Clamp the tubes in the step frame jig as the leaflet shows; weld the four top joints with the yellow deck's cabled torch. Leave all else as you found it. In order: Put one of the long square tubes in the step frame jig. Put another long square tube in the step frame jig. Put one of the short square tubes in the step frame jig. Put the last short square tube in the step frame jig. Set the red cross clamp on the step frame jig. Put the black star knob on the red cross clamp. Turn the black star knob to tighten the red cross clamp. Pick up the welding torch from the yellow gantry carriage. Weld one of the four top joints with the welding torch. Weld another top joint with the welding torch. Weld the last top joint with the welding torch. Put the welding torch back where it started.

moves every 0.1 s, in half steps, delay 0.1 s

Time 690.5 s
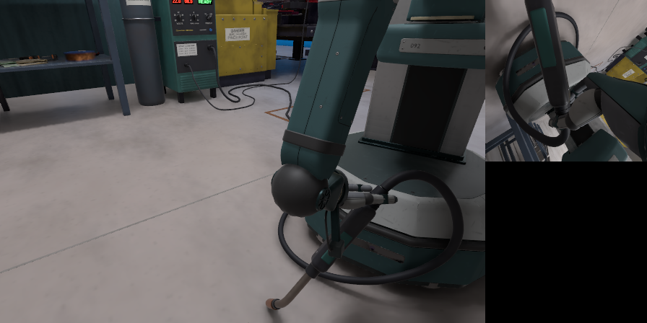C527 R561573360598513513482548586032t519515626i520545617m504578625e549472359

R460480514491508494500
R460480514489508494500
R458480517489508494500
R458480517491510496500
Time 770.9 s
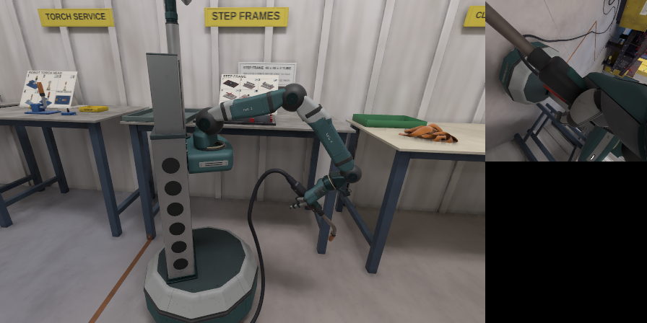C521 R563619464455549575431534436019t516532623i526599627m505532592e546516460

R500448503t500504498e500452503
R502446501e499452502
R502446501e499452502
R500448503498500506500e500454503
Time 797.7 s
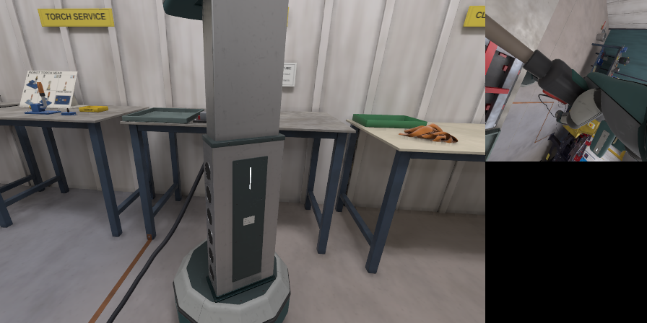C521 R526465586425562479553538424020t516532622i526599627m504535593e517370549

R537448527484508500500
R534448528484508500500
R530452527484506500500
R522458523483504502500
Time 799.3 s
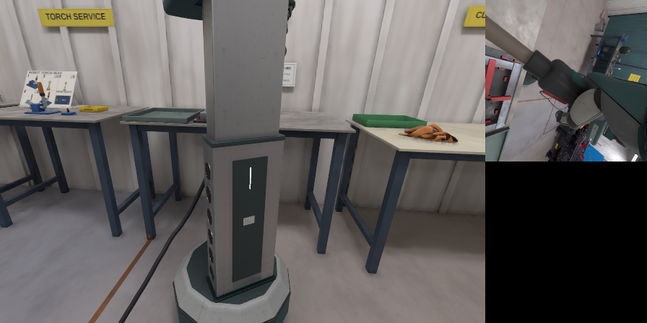C521 R538454591424564486546537419020t516532622i526599627m504535593e523373547

R468508505477498499500
R456522503473500499500
R450530501470502496500
R446536497467502493500
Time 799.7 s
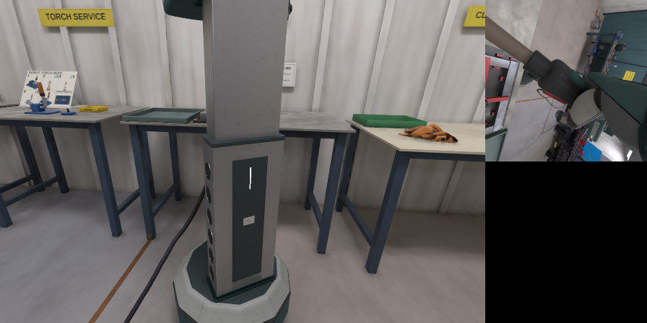C521 R533460589426564482545529416020t516532622i526599627m504535593e521376549

R447536495467502493500
R447538493465502492500
R448538494466500491500
R451538491466500491500
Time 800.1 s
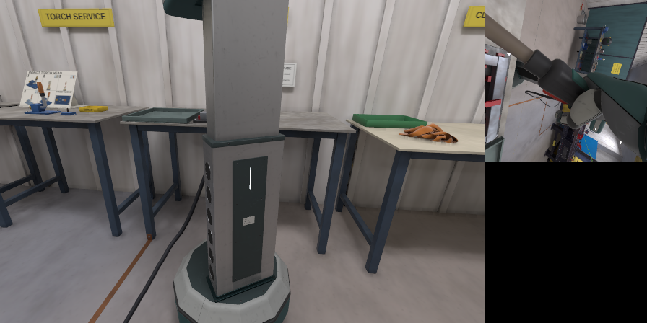C521 R523470587430567475544513411020t516532622i526599627m504535593e517382554

R454536491468498492500
R456534487468498492500
R460532488469498493500
R472524490474498494500
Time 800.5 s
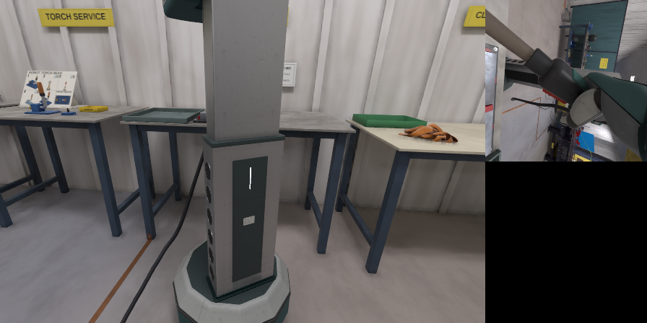C521 R513480584436569466543495410020t516532622i526599627m504535593e511390557

R482516493478498498500
R494504495
hold
hold
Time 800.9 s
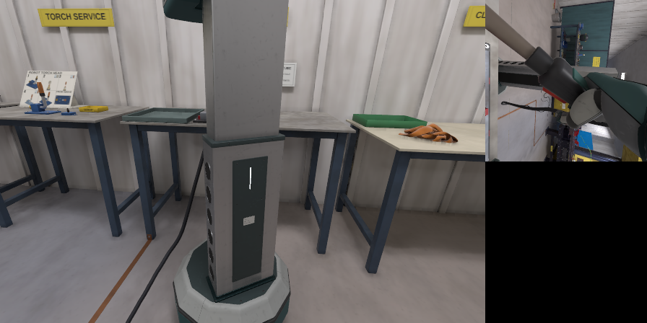C521 R510483584438569463543491410020t517532622i526599627m504535593e509393559

hold
R510490498491498505500
R510496498
hold
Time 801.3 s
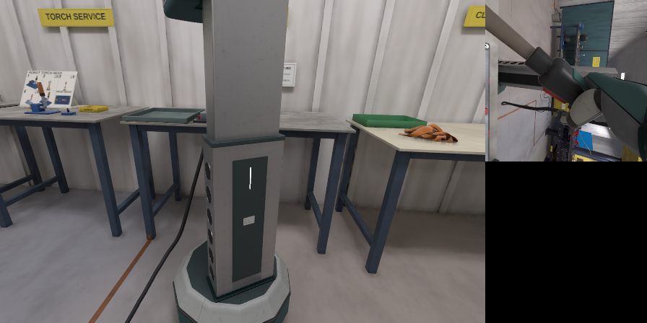C521 R511483584438569463543491410020t517532622i526599627m504535593e509393559

hold
hold
hold
hold
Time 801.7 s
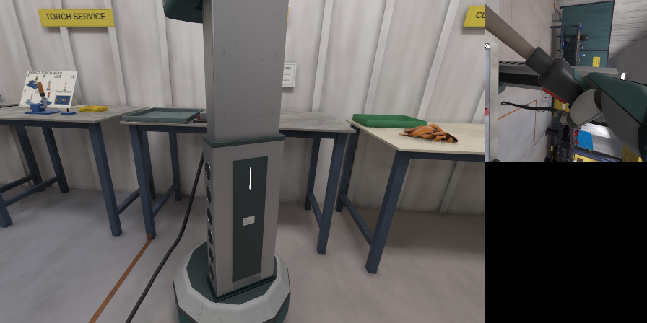C521 R511483584438569463543491410020t517532622i526599627m504535593e509394559

hold
hold
hold
R507508498
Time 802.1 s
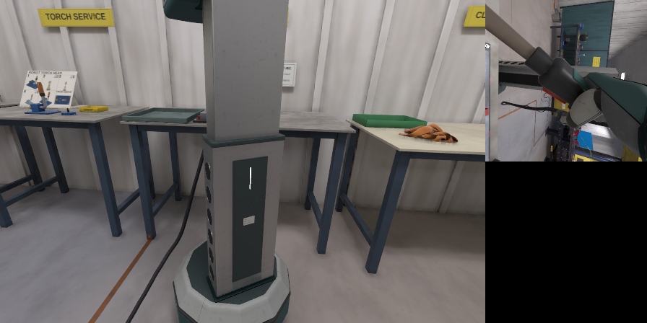C521 R511484584438569463543491410020t517532622i526599627m504535593e509394559

R508530496
R508546496
R507550495
R507544495
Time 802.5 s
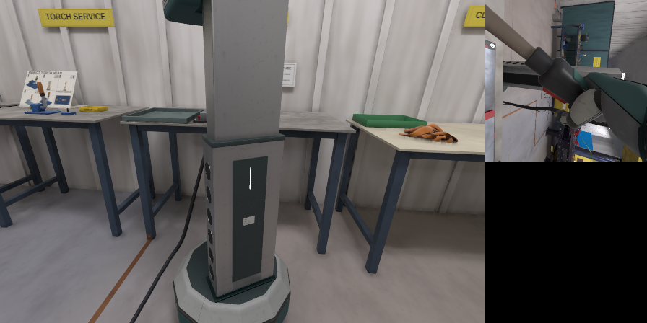C521 R510495584438569462544491411020t517532622i526599627m504535593e509402560

R508532494
R508526494
R508520494
R507510495
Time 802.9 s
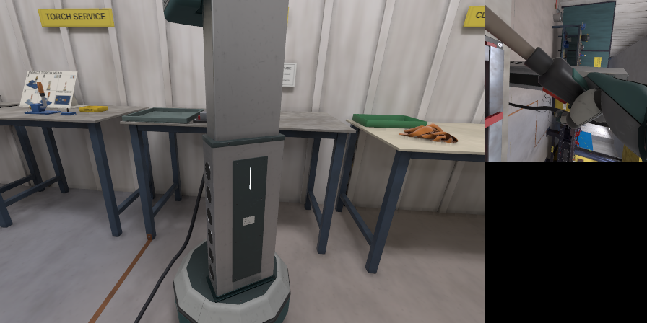C521 R510501583438568462544490411020t517532622i526599627m504534593e509409560

hold
hold
hold
hold
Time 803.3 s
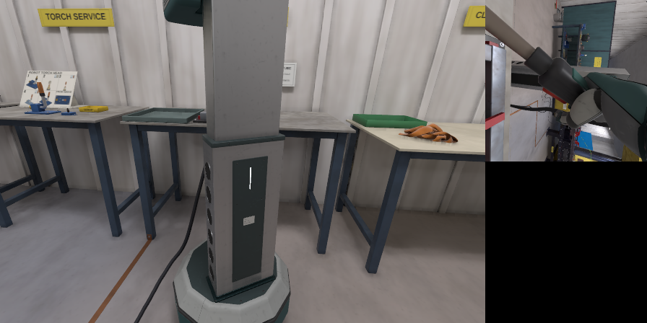C521 R510502583438569462544490411020t517532622i526599627m504534593e509410561

hold
hold
hold
hold
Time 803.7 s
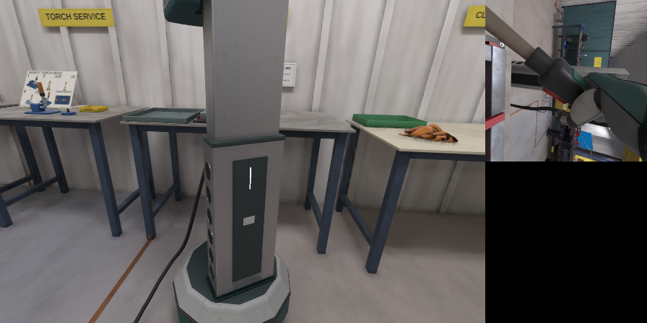C521 R510502583438569462544490411020t517532622i526599627m504534593e509410561

hold
hold
hold
hold
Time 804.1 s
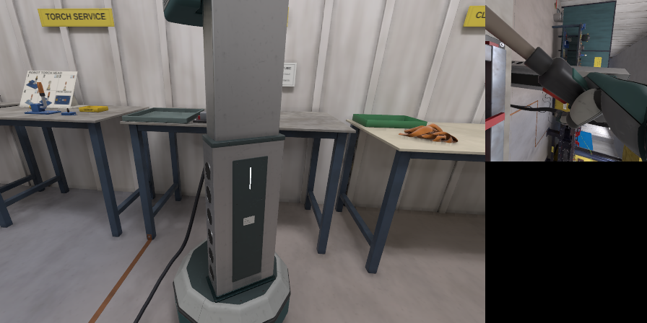C521 R510502583438569462544490411020t517532622i526599627m504534593e509410561

R510492500
R512492504
hold
R508490499
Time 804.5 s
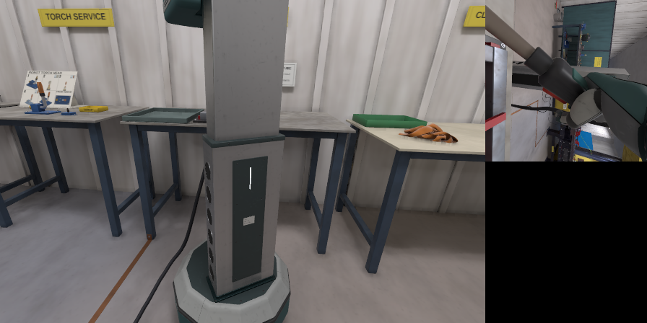C521 R511502584438569462543490410020t517532622i526599627m504534593e509411560

R508490496
hold
hold
hold
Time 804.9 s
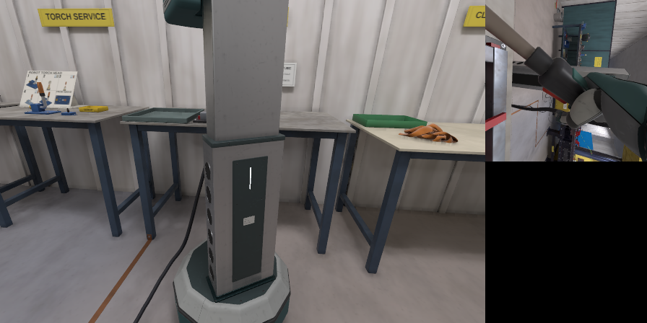C521 R511502584438569463543490410020t517532622i526599627m504534593e509411560

hold
hold
hold
hold
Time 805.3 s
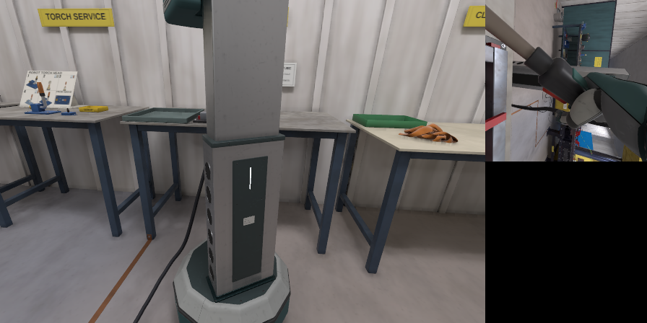C521 R511502584438569463543491410020t517532622i526599627m504534593e509411560

hold
hold
hold
hold
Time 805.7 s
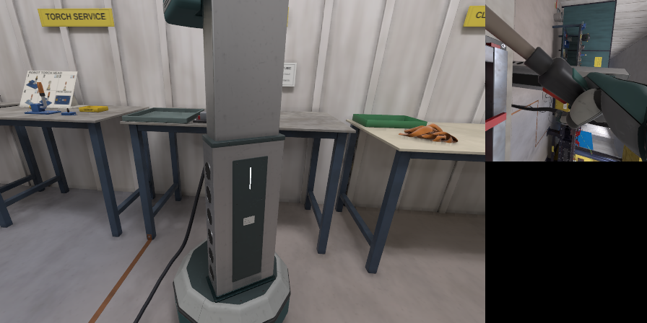C521 R511502584438569463543490410020t517532622i526599627m504534593e509411560

hold
R505492497
hold
R505492497
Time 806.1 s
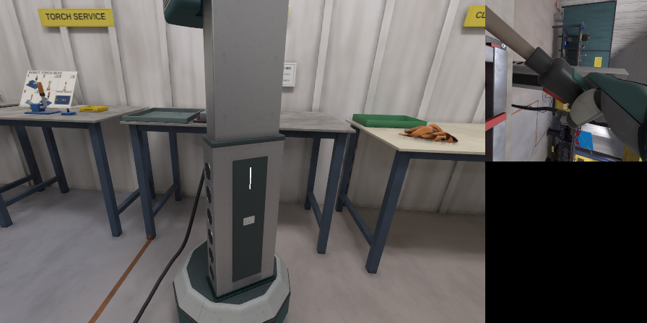C521 R511502584438569462543490410020t517532622i526599627m504534593e509411560

hold
hold
Ri496504499
Ri496490502
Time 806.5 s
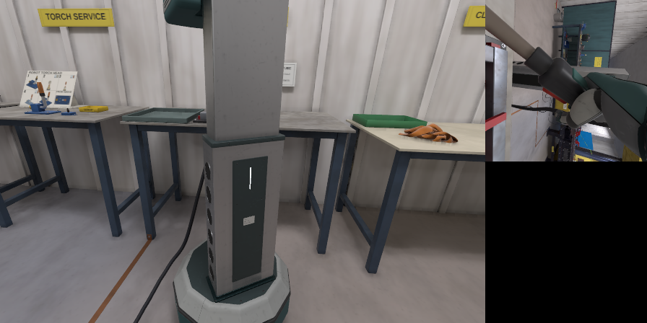C521 R511502584438569462543490410020t517532622i525600626m504534593e509411560

Ri497484503
Ri499484503
hold
Ri500496500
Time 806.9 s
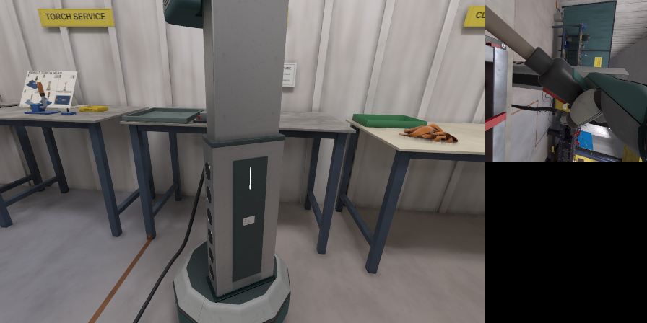C521 R511502584438569462543490410011t517532622i522582629m504534593e509411560

Ri500496500
Ri500495500
hold
hold
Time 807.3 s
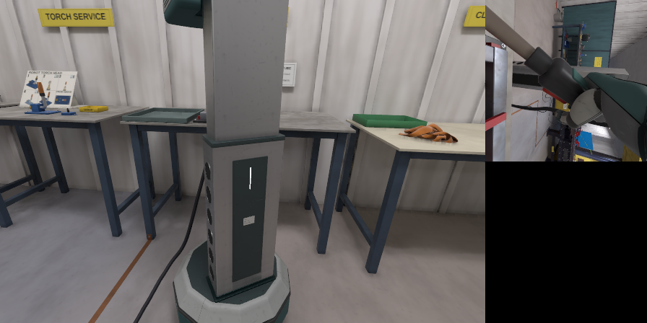C521 R511502584438569462543490410008t517533622i522577629m504534593e509411560

R505492497
R504492498
hold
hold
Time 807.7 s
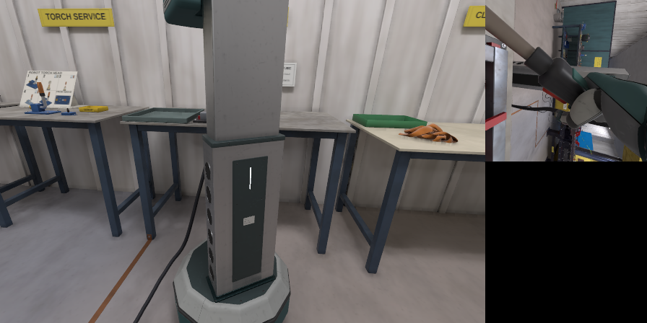C521 R510502584438569462544490411008t517533622i522577629m504534593e509411561

hold
hold
Ri500485498
hold
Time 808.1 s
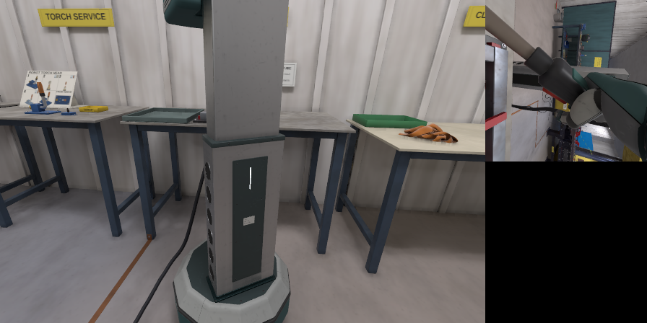C521 R510502584438569462544490411006t517533622i522572629m504534593e509411561

Ri500488498
Ri499493498
Ri499495498
hold
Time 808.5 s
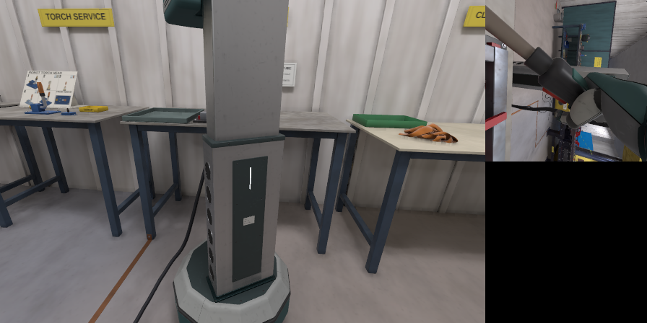C521 R510502584438569462544490411000t517533622i521558626m504534593e509411561

hold
hold
Ri500490496
hold
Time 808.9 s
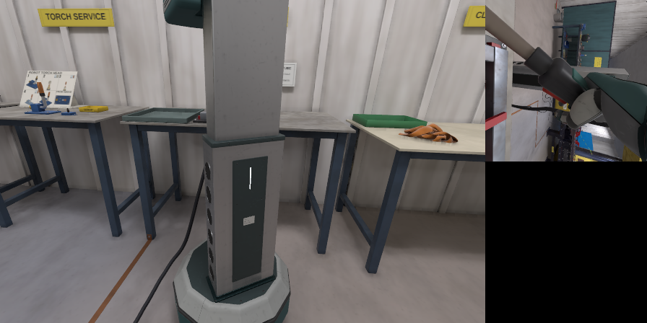C521 R510502584438569462544490411000t517533622i521551623m504534593e509411561

Ri500492496
Ri500496497
Ri500496497
hold
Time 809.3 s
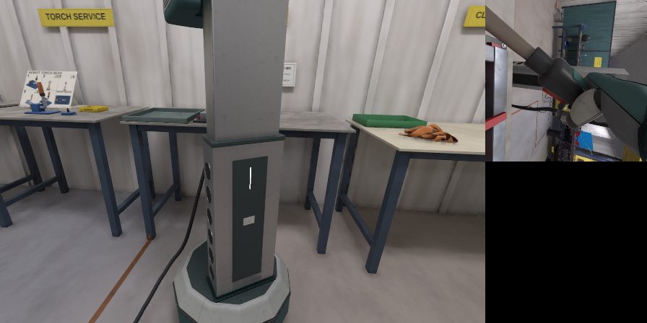C521 R510502584438569462544490411000t517532622i521545620m504534593e509411561

hold
hold
hold
Ri499495496
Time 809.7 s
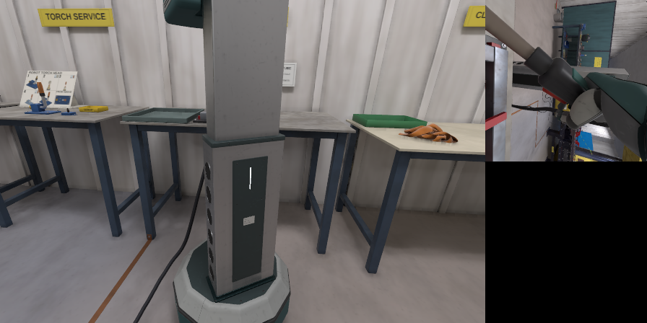C521 R510502584438569462544490411000t516532622i521545619m504534593e509411561

hold
Ri499495496
Ri500494495
hold
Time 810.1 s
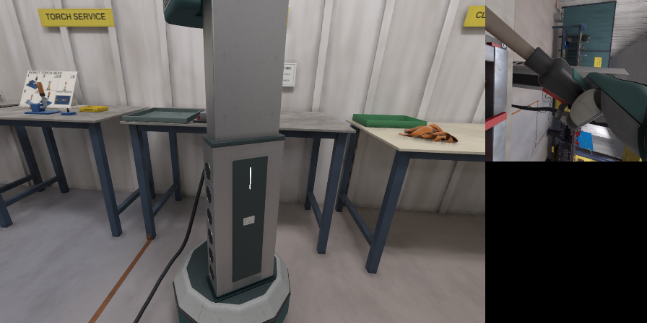C521 R510502584438569462544490411000t516531622i519541615m505534592e509411561

Rt501503499
hold
hold
hold
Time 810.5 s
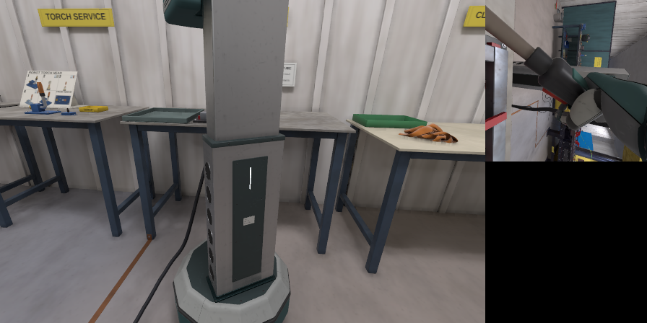C521 R510502584438569462544490411000t517531622i520541615m505534592e509411561

R508492494
hold
R509492495
R508492496
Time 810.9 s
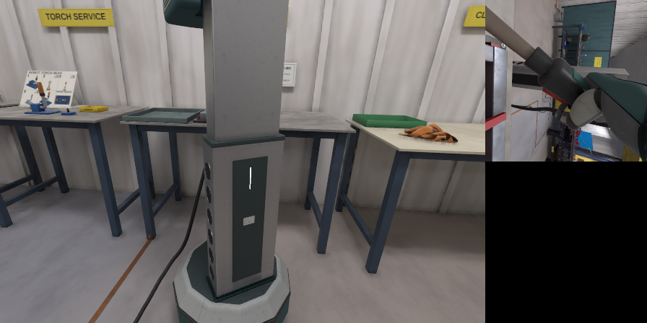C521 R511502584438569462543490410000t517531622i520541615m505534592e509411560

hold
hold
Ri500495495
hold
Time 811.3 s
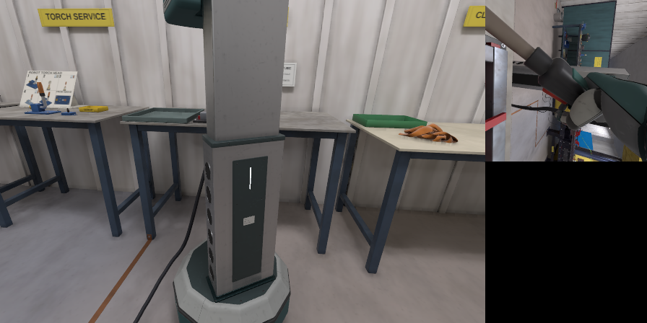C521 R511502584438569462543490410000t517531622i520540614m505534592e509411560

hold
hold
Ri499496496
hold
